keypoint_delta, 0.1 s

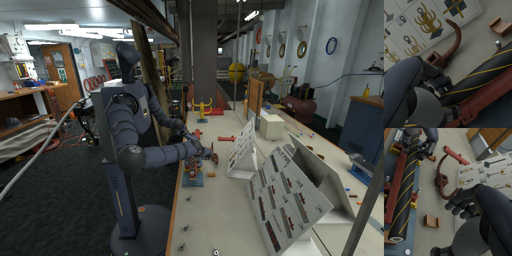R 35 559 880, 8 98 19, 35 -21 91, 63, tips 15 8 125, 21 86 125, 4 86 125, -13 86 122, -28 88 109. L -11 622 1132, 0 100 -2, -99 0 13, 21, tips 16 -28 124, 22 -65 126, 5 -63 126, -13 -62 122, -27 -59 109. Base. Camera 708, -1 37 93, 100 3 0

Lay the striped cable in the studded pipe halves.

R499500500502498503499500495t500500500i500499500m500500500r500500500l500501500 L499502497515500501484500506t500471489i499515494m500510496r501504499 B500500500
